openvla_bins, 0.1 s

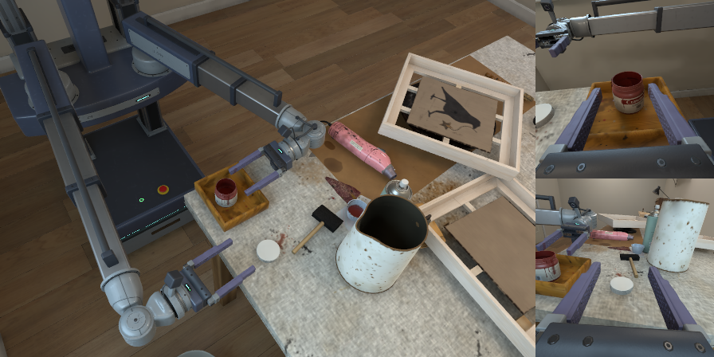R -65 172 826, 76 -44 48, 64 65 -41, 70. L -69 5 986, -82 53 -21, -56 -69 45, 68. Camera 873, 8 -59 -81

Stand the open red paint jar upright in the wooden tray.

128 128 128 128 128 128 223 141 119 128 123 121 127 218
